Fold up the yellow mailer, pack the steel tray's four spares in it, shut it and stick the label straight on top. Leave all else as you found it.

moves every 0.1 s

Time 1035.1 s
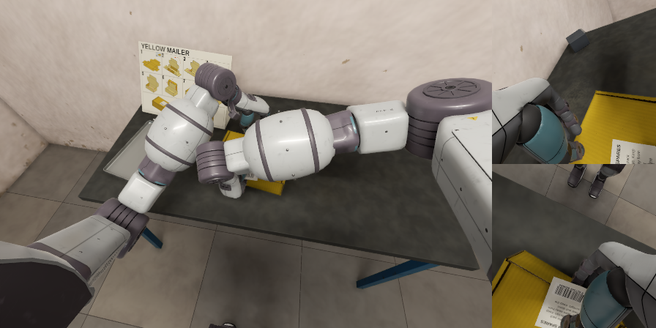C554 R499658354530550581483587453040t521528653i530588655m506588654e587569322 L505645387497600498414497449012t521458653i530426655m506426655e420637298 E511554

hold
R500496500e500494502
R499492501
R496491502
R493494503
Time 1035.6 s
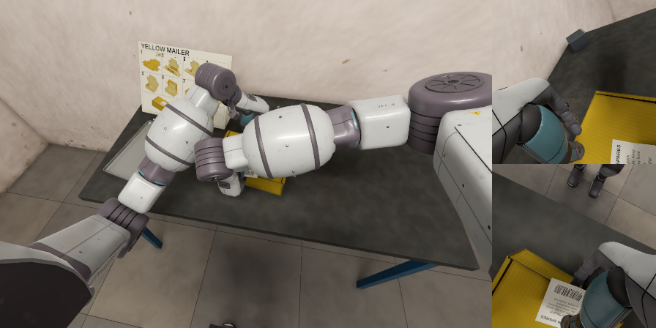C554 R498655354530550581483587453040t521528653i530588655m506588654e586567323 L505644387497600498414497449012t521458653i530426655m506426655e420637298 E511554

R491497504
R491498504
R494499502
hold
R500500500
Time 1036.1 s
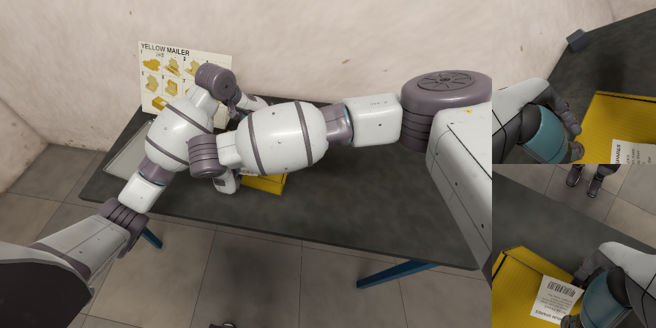C554 R495655355530550581483587453040t521528653i530588655m506588654e583567324 L505645387497600498414497449012t521458653i530426655m506426655e420637298 E511554

hold
hold
hold
R500500501
hold
hold
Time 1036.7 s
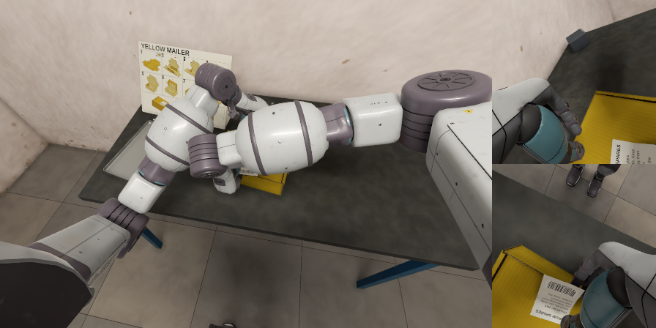C554 R495654356530550581483587453040t521528653i530588655m506588654e583567324 L505645387497600498414497449012t521458653i530426655m506426655e420637298 E511554

hold
R502501498500498500500t500504500i500496500m500497500 L490506504500506500500e494499500
R504503496500496500500t500505500i500495500m500495500 L479511509500513500500e487495502
R505504496500496500500t500505500i500495500 L473513512500516499500
R504503496500496500500t500504500i500495500m500495500 L474512511500517499500
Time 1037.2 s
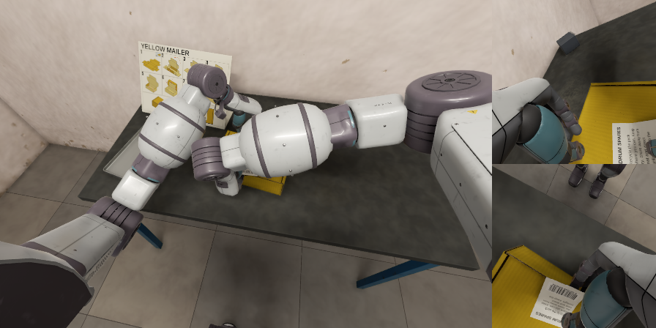C554 R496655354526550583485587452031t521532653i530584655m506584654e585567324 L499648390498600499407497463012t522458653i530426655m506426655e415635299 E511554

R505504496500496500500t500503500i500495500m500495500 L477515509500515500500
R505505496500495500500t500503500i500495500 L482516508500512500500
R504504496500496500500t500503500i500495500m500495500 L490517505500507500500
R504503496500497500500t500504500i500495500m500495500 L495517502
R504503496500496500500t500504500i500495500m500495500 L499517500
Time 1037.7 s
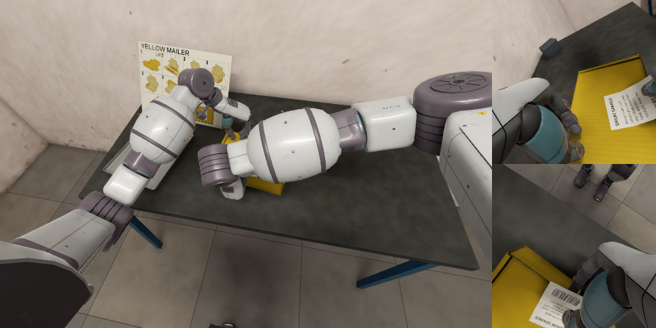C554 R498657352520550584488587451019t522537653i530576655m506577654e589567322 L491656393498600499402498480012t521458653i530426655m506426655e411633300 E511554

R505503496500496500500t500504500i500494500m500495500 L500515500
R505503496500496500500t500504500i500494500m500495500 L500509500
R505504496500495500500t500504500i500494500m500495500
R505505496500495500500t500504500i500494500m500495500
R504504497500496500500t500504500i500495500m500495500 Li500498500
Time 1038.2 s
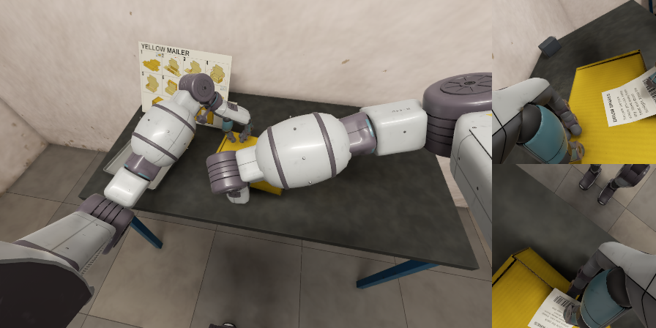C554 R501659350513550586492587451005t522543653i530568655m506570654e593566321 L491659394498600500402498480011t521458653i530427655m506426654e411633300 E511554

R502502499t500504500m500495500
Rt499504500 Lm500499500
Rt499505500
Rt500501500i500497499 Lm500499500
Rt500504498i500495498m500499499 Li501498501m500499501
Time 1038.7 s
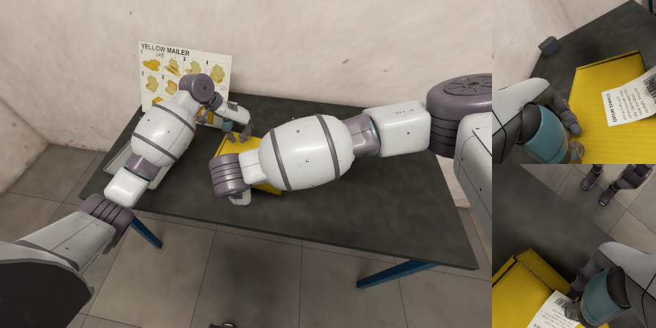C554 R501660350512550586493587451000t521547654i530565655m506565655e594566321 L491659394498600500402498480012t522458653i530426654m506426654e411633300 E511554

Rt501505498i500493498m500498499
Rt501506498m500498499
R500500500 L500505499i500497501
R500500501499500500500 Lm499498501
R500499502496499500500t500507498
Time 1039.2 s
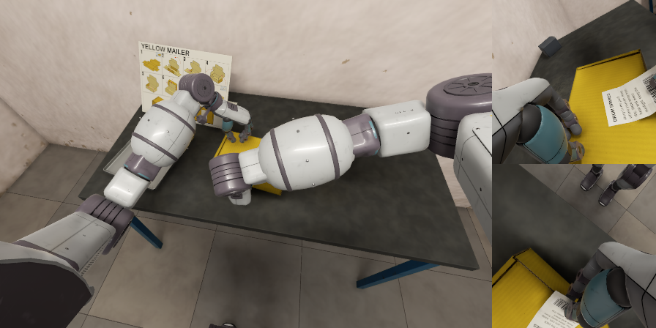C554 R501660350512550586493586450000t522546653i530563655m506564654e594566321 L491659394498600500402498480012t522458653i530426654m506426654e411634300 E511554

R501497503492499501500
R501495503490500502500
R500496503490500501500 Lm500498501
R501497503490500501500
R500496504489500501500
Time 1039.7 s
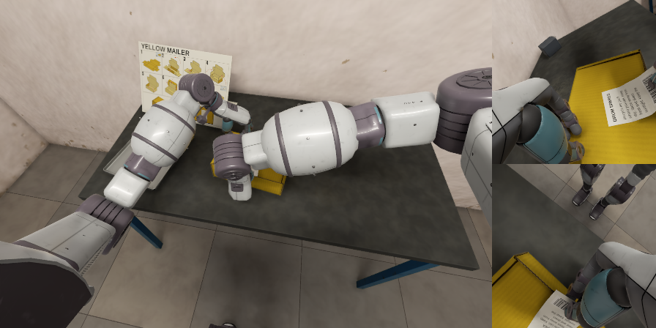C554 R501659350510564576492577437000t522546653i530563655m506564654e596563321 L491659394498600500402498480012t522458653i530426654m505426654e411634300 E511554

R501496504489500501500 Li500496501
R501497503490500501500
R501497503490500502500
R501497503490500502500
R501497504490500501500 Lm501498501
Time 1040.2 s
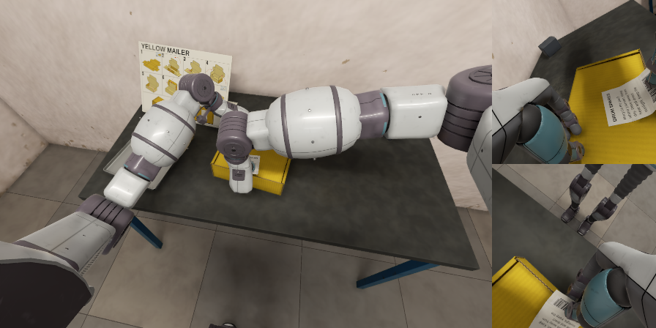C554 R501657351508577563489563423000t522547653i530563655m506564654e598562320 L491659394498600500402498480012t522458653i530426654m505426654e411634300 E511554

R501497503490500501500
R501497503489500501500
R501497503489500501500 Li501496502
R501498503490500501500e497499502
R501498503490500501500
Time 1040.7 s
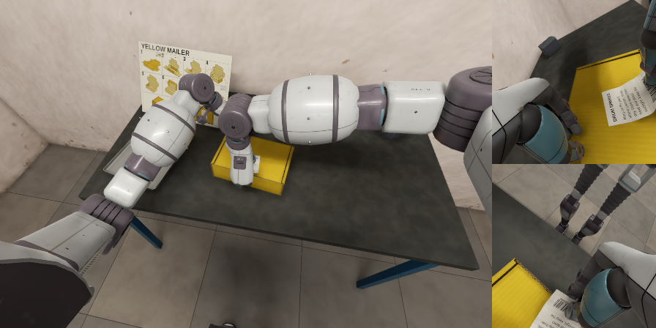C554 R501656352506588547488547413000t521546653i530563655m506564654e597562320 L491659394498600500402498480012t522458653i530426655m506425655e411633300 E511554

R501497503490499501500 Lm499498501
R501497503490499501500t502506498 Li500495501
R501497503490500501500
R501498503490501501500
R501498503490500501500
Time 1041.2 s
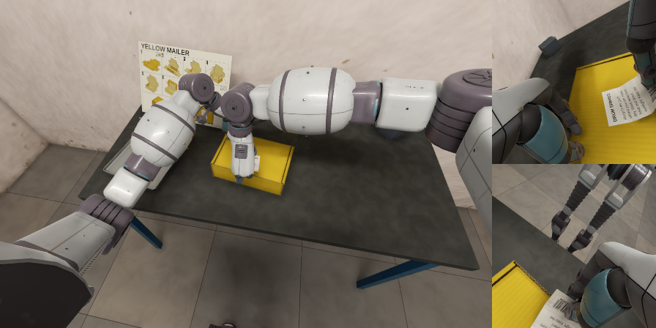C554 R501655352504595530487530406000t522546653i530563655m506564654e595564321 L491659393498600500402498480012t522458653i530426655m506425655e411634299 E511554

R501497503489500501500
R502496505486500502500
R502493507484500502500 Li500494501
R503483514485500502500e485498506 L500505500
R503475520488500501500
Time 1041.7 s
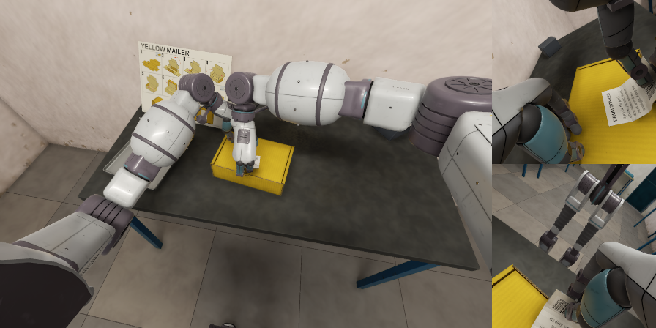C554 R502652354501600508487508401000t522545653i530563655m506564654e589567322 L491659393498600500402498480012t522458653i530426654m506425654e411634299 E511554

R502480515
hold
R501499501500500500500 Li500497501m500499501
hold
Li500498501
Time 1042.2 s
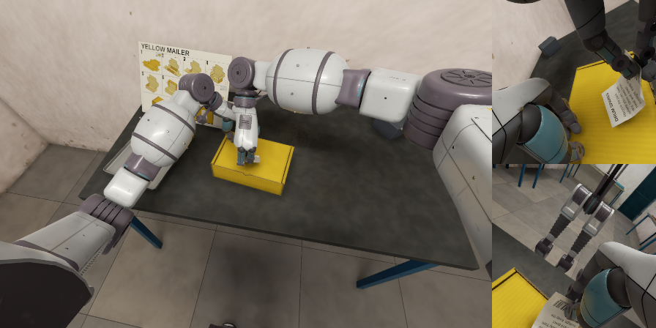C554 R502646359499600500487500401000t522546653i530562655m506564654e587565324 L491659394498600500402498480013t522458653i530424655m506425655e411633300 E511554

hold
Lm500499500
R500501501 Li500498501
hold
R500502501 Li500499501m501500500
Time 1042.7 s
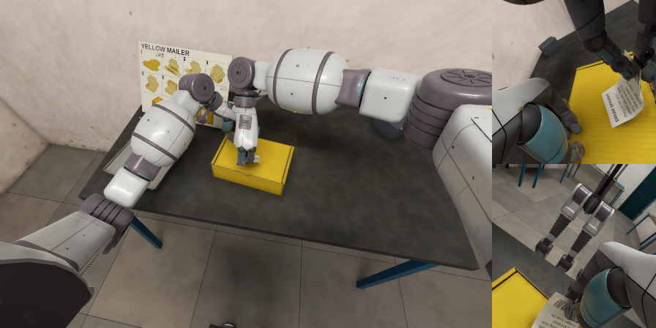C554 R503646359499600500487500401000t522546653i530562655m506564654e587565324 L491659394499600500402499480013t522459653i530425655m506424655e411633300 E511554

R500501501 Lm500501500
hold
Ri499497499m500497499 Li500498500
R500497502504501499500
R501492504511502498500
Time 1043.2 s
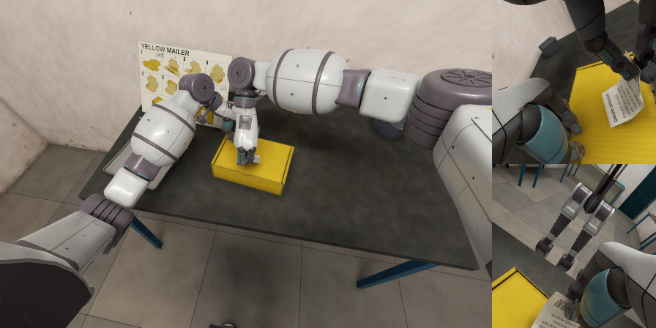C554 R503646359500600502486502401000t522546653i530563655m506564654e587565323 L491659393499600500402499480013t522459653i530425655m506425655e411633300 E511554

R502488505516503497500 Li500499500
R503488505518504497500e518477497
R503491505518505497500e515478498
R503494506518505496500
R502500506518504496500
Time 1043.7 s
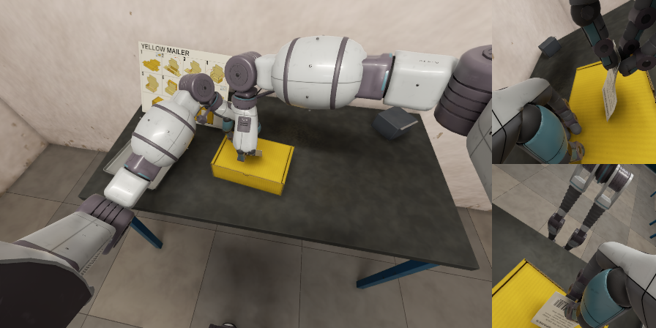C554 R504641363508594533480534408000t522546653i529563655m506563654e595554323 L491659394499600500402499480013t522459653i530425654m506426654e411634300 E511554

R501502507518504496500
R501506506517504496500 Li500500501
R501506506517504495500
R502506506518504495500e497490502
R501507507518503495500e495491503
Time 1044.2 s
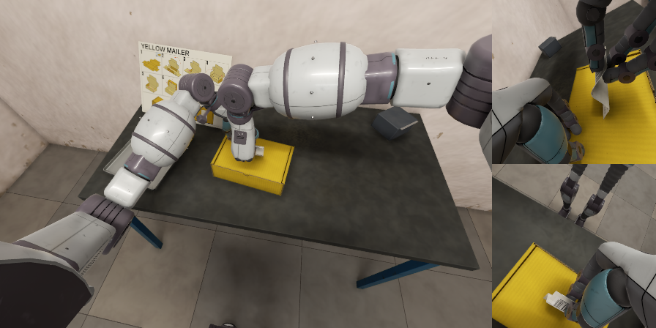C554 R506642367519577561479564426000t522546653i529563655m506563654e596550323 L491659394499600500402499480013t522459653i530426655m506425655e411634300 E511554

R501509506517503495500e493496503
R500512504517504496500e491502504
R499514501514503496500
R498517498509501497500
R498518496506500498500 Li500499500
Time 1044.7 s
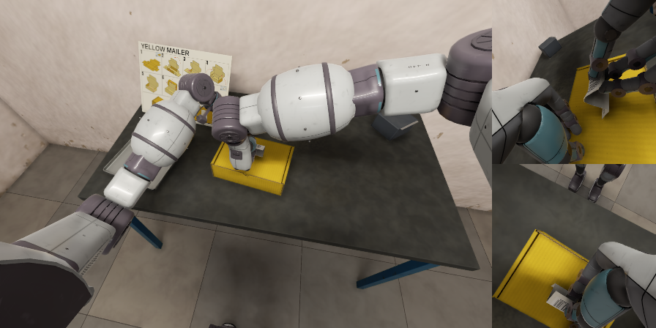C554 R506648369528557578481582447000t522546653i529563655m506563654e591551324 L491659393499600500402499480013t522459653i530426655m506425655e411634300 E511554

R498519494504500499500
R498519494504500499500
R498519494504500499500
R498515495503500499500
hold
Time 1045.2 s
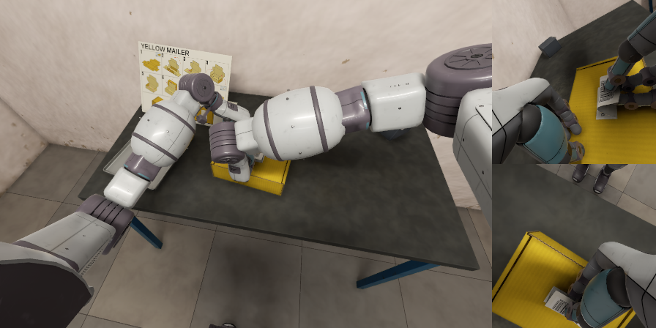C554 R505656367529550582483587453000t522546653i529563655m506563654e588557325 L491659393499600500402499480013t522459653i530425655m506426655e411634300 E511554

hold
Li500500499
hold
R499496499
R498486495
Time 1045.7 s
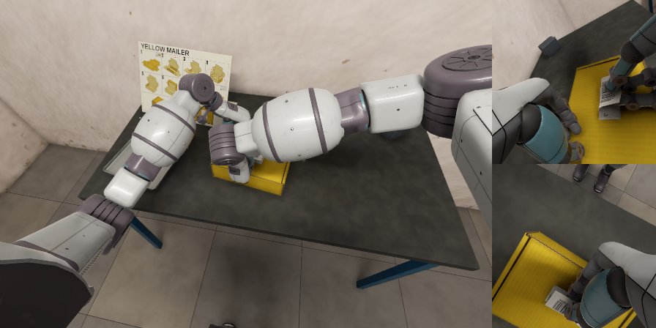C554 R505656366529550582483587453000t522546653i529563655m506563654e588557325 L491659393498600500402498480013t522458653i530425654m506425654e411634299 E511554

R498477494 Li500500501
R498475494 Lt500499500i500498501
R499475498 Lt500496499i500501500m500501500
R500475501e502481501 Lt499500500i500500501m501500500
R501475504
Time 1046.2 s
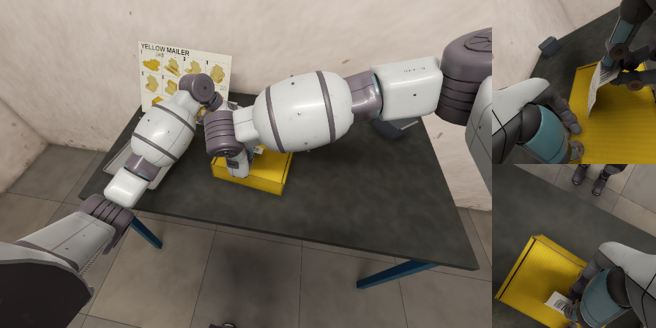C554 R504643364529550582483587453000t522546653i529563655m506563654e590549325 L491659393498600500402498480010t522456653i530426654m506426654e411634300 E511554

R501475506
R501482505 Lt500501500i500499500m499500500
R501491503t500506499 Lm499500500
hold
hold
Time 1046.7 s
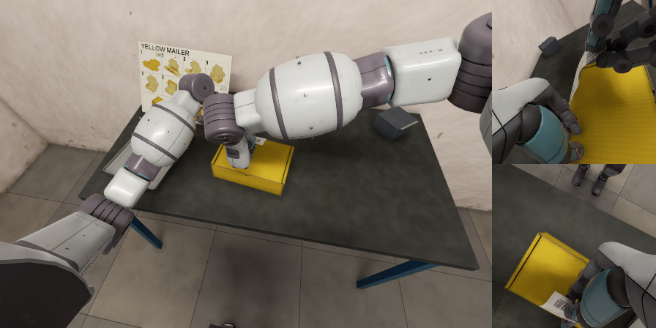C554 R505635365529550582483587453000t522547653i529563655m506563654e591544325 L491659393499600500402499480012t521458653i530426654m506426654e411634300 E511554

hold
R501507506
R503513511
R504517512
R503517511
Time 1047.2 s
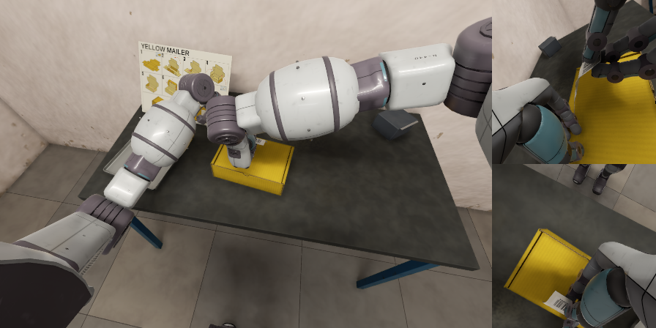C554 R506640369529550582483587453000t522547653i529563655m506563654e591546325 L491659393499600500402499480012t521458653i530426654m506426654e411634300 E511554

R502517507
R501517504
R500517501
R499516500
R499514497 Li501499500
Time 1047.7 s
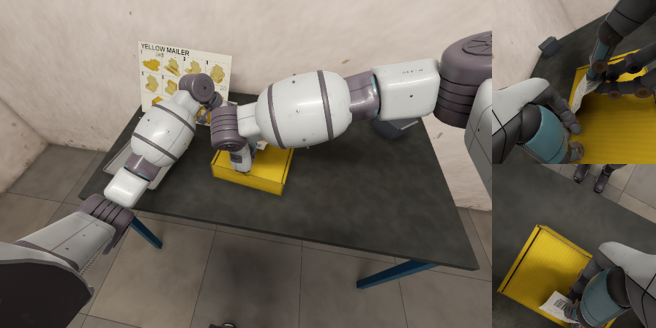C554 R507648370529550582483587453000t522547653i529563655m506563654e590552325 L491659393499600500402499480012t521458653i530426654m506426654e411634300 E511554

R498514495
R498513494
R498513493 Li500499501
R498512493t499505498e496505500
R497512494
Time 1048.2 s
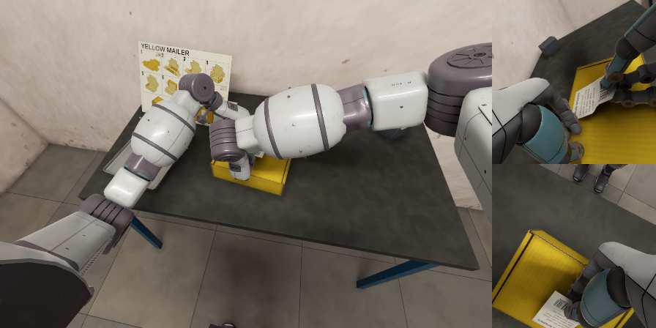C554 R506655367529550582483587453000t522547653i529563655m506563654e588556325 L491659394499600500402498480012t521458653i530426655m506426654e411633300 E511554

R498507497
hold
hold
hold
hold
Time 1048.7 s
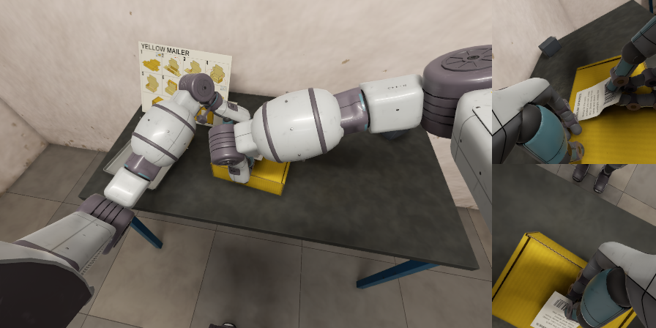C554 R505657366529550582483587453000t522547653i529563655m506563654e588557325 L491659394499600500402499480012t521458653i530426655m506426654e411633300 E511554

L500494499t500502500i500497500m500499500
R500501500 L502484498
L511480496i500499500
L521486492
L529494488i500501500
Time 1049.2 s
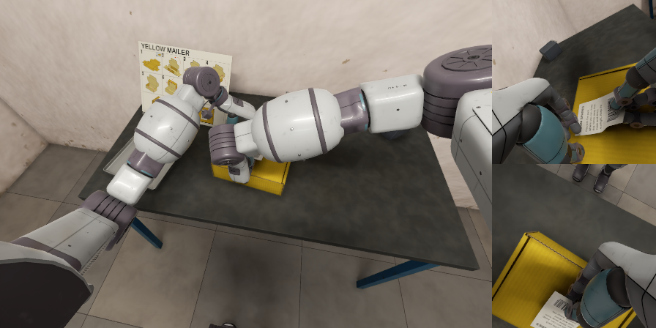C554 R505657366529550582483587453000t522547653i529563655m506563654e588557325 L497653391498600500402498480015t521460653i530424655m506425654e413633301 E511554

L530499488
L528504489
L522509491e515507496
L513513495
L505516498
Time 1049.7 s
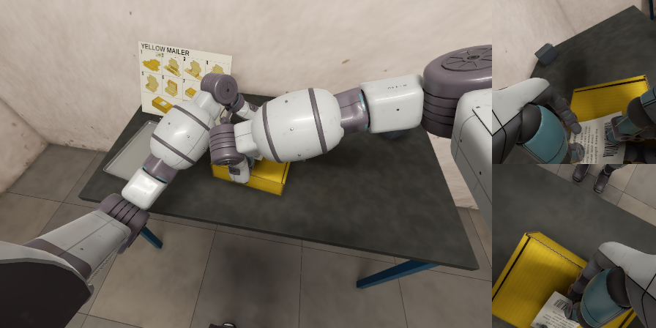C554 R505657366529550582483587453000t522547653i529563655m506563654e588557325 L508656387497600499402497480015t521460653i530424655m506425654e420636301 E511554

L500516500
L500515500
L500510500
hold
Lm500499501
